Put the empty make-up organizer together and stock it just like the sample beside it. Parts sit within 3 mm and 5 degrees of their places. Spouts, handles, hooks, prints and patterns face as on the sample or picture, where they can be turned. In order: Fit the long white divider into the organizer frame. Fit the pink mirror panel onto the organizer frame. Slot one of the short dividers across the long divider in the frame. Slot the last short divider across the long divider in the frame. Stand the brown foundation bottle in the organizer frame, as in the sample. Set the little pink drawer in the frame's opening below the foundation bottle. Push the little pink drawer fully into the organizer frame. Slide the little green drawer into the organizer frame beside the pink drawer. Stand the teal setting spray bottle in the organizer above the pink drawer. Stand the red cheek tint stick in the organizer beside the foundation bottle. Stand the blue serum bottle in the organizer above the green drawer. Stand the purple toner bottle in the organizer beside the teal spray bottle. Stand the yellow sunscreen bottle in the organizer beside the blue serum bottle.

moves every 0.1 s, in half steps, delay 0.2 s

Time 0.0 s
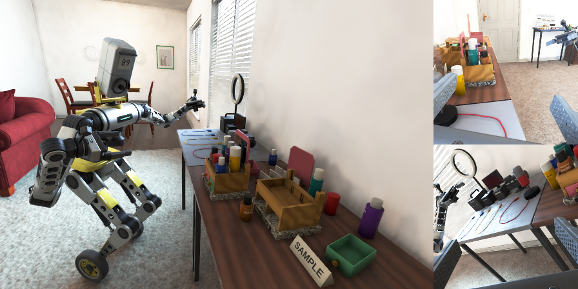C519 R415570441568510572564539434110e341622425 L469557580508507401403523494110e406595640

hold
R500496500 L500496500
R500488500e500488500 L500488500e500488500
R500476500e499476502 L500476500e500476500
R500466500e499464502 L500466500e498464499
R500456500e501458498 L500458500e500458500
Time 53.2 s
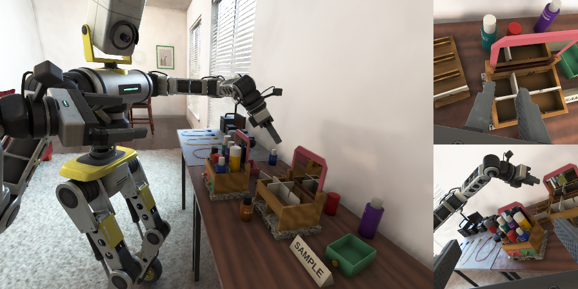C519 R458525358568510572564539434110e384577342 L558553423561579490485500401026e502518494

L508500585499538497506
L508524581497538496500
L507542573497538496500
L504560563497538496500
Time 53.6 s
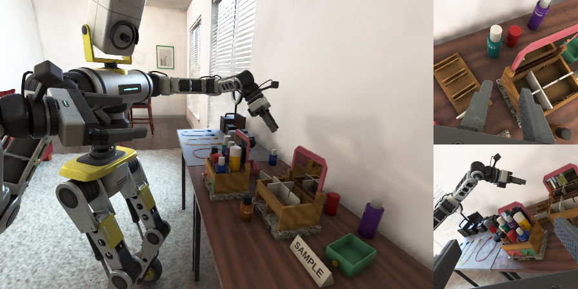C519 R458525358568510572564539434110e384577342 L559550441558577473458500409032e498519518

L501570550497538496500
L501580538497538496500
L501586530497538496500
L499590520497538496500
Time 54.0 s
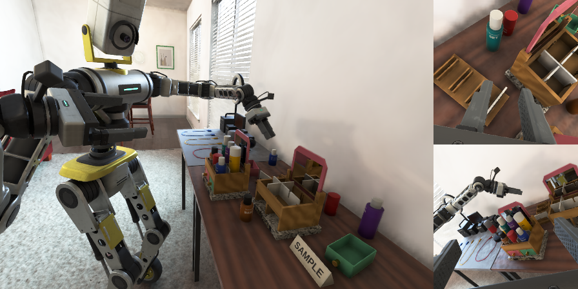C519 R458525358568510572564539434110e384577342 L560563454550574456434499425032e490525534

L498588513497538496500
L496584507497536496500
L496574503496532498500
L496556500496524498500
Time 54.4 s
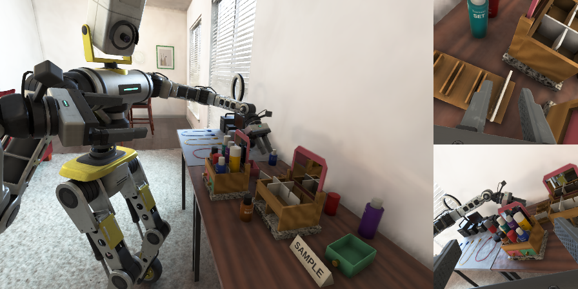C519 R458525358568510572564539434110e384577342 L560580457539573443418500443032e486533538

L496534498499514497500
L498516499501508498500
hold
L500500500500500500500
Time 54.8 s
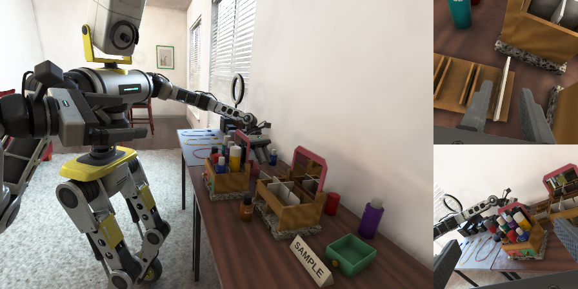C519 R458525358568510572564539434110e384577342 L559592458530571436409500458032e486540535

hold
hold
L501508498
L502520496500500500494
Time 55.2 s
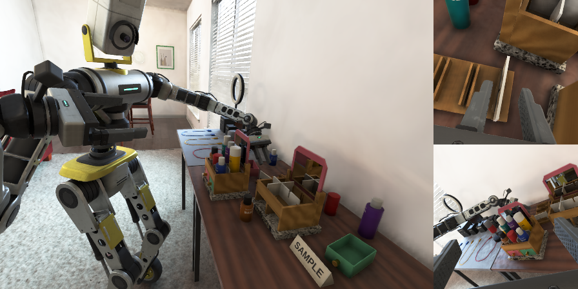C519 R458525358568510572564539434110e384577342 L559593457529571435409500459032e486540535

L502536492
L503546490
L502548492
L502540496
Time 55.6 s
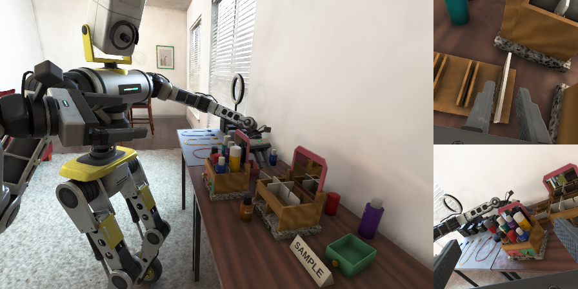C519 R458525358568510572564539434110e384577342 L559597457529571435409500459026e486542533

L501532498
L500522500
L500514500
hold
